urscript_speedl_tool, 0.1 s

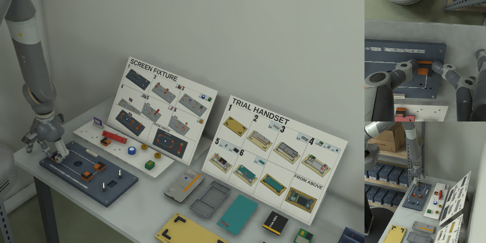R -391 924 1041, 3 100 4, -83 0 56, 23, tips 0 -24 175, 30 99 175, 0 22 178, -30 102 174. Base. Camera 964, 5 58 82, 100 -8 0

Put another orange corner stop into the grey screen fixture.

speedl(in_tool([-0.007, 0.005, 0.004, 0.00, 0.00, 0.00]), a=5)
rq_move(220)
set_thumb([0.000, -0.049, 0.009])
set_index([0.000, 0.000, 0.000])
set_middle([0.000, 0.072, 0.020])
set_ring([0.000, 0.000, 0.000])
set_base([0.000, 0.000, 0.00])
